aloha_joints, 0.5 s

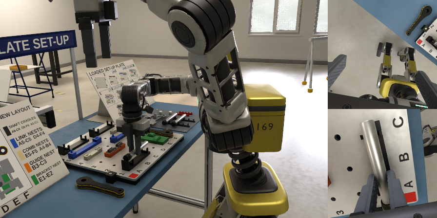R joints 80 34 -80 124 -95 99 22, 332 -88 933, 0 0 -100, -92 40 0, 17. L joints -14 147 52 80 -34 114 -143, 334 226 1313, 0 0 -100, 0 -100 0, 110. Torso joints 389. Base. Camera 150 864 1403, 7 -95 -31, -100 -6 -4
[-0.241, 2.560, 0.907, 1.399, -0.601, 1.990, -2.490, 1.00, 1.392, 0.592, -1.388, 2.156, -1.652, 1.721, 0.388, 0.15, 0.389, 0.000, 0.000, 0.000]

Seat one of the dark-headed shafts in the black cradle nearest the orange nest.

[-0.242, 2.559, 0.906, 1.399, -0.601, 1.990, -2.490, 1.00, 1.359, 0.595, -1.417, 2.154, -1.702, 1.696, 0.380, 0.08, 0.389, 0.000, 0.000, 0.000]
